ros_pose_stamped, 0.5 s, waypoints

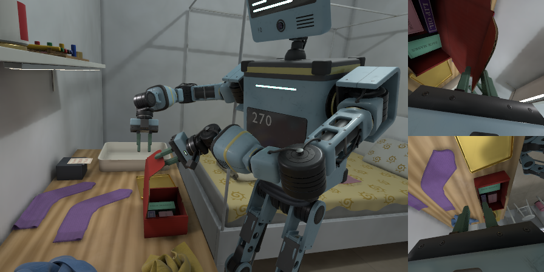R 422 -356 216, 17 42 -89, -93 37 0, 30. L 432 -177 230, 54 -68 -50, 52 -20 83, 24. Base. Camera 796 560 523, -57 -78 -24, -82 57 7
right_pose: {position: {x: 0.4217, y: -0.3562, z: 0.2165}, orientation: {x: -0.547, y: 0.804, z: 0.130, w: 0.193}}
right_gripper: {position: 0.0295}
left_pose: {position: {x: 0.4321, y: -0.1768, z: 0.2298}, orientation: {x: 0.769, y: 0.398, z: 0.096, w: 0.492}}
left_gripper: {position: 0.0244}
base: {forward: 0.0000, left: 0.0000, turn_left: 0.000}

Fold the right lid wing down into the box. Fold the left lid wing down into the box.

right_pose: {position: {x: 0.4216, y: -0.3561, z: 0.2165}, orientation: {x: -0.547, y: 0.804, z: 0.130, w: 0.193}}
left_pose: {position: {x: 0.4282, y: -0.1133, z: 0.2520}, orientation: {x: 0.790, y: 0.432, z: 0.041, w: 0.433}}
left_gripper: {position: 0.0304}
